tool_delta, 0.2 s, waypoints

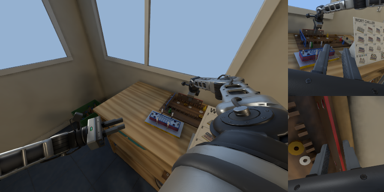R 397 493 646, 24 91 33, 53 -41 74, 27. L -96 330 257, 92 0 40, 40 0 -92, 25. Base. Camera 1329, 0 59 81, 100 0 0

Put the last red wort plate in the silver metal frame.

R501500500500500501500 L501500500 B500500500
